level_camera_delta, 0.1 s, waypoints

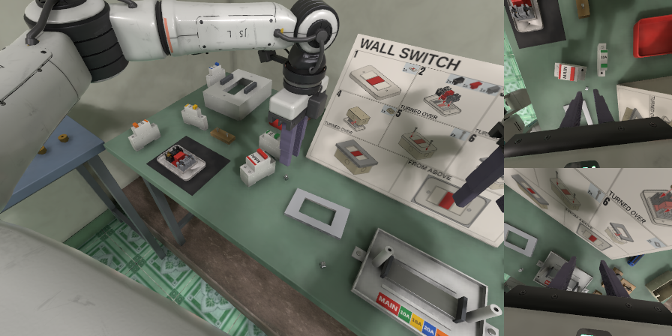R 390 334 227, 0 100 0, 99 0 -17, 58. L 84 376 378, 0 100 0, 61 1 79, 27. Base. Head 25 48. Camera 456, 0 74 67, 100 0 0

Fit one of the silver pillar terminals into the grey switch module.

R500500500500499500500 L501524500500501499500 B500500500 E495500
